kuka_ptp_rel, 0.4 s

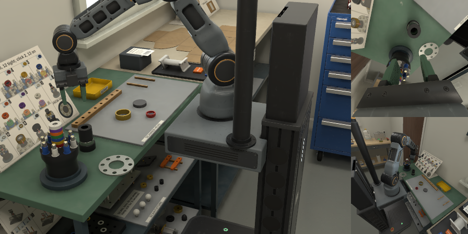R joints -34 25 96 0 59 -98, 449 266 1031, 0 0 -100, -74 -67 0, 48. Torso joints 526. Base. Camera -353 1289 1626, 36 -80 -47, -92 -40 -3

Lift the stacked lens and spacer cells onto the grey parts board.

PTP_REL {A1 -8.29, A2 4.90, A3 -14.44, A4 -0.35, A5 9.41, A6 18.38}
GRIP(42.7)
